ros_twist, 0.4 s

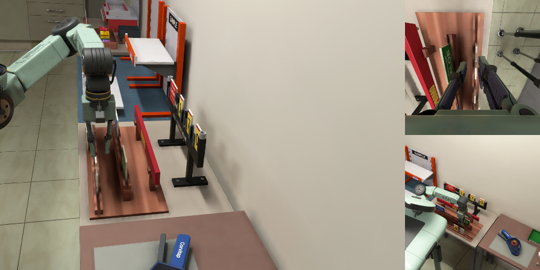R 504 -149 956, 1 1 -100, -99 14 -1, 24. Base. Camera 317 -1165 1530, 39 80 -45, 91 -39 9

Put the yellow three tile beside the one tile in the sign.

twist: {linear: {x: -0.020, y: -0.009, z: -0.075}, angular: {x: 0.00, y: 0.00, z: 0.00}}
gripper: {position: 0.024}
cmd_vel: {linear: {x: 0.000, y: 0.000}, angular: {z: 0.000}}
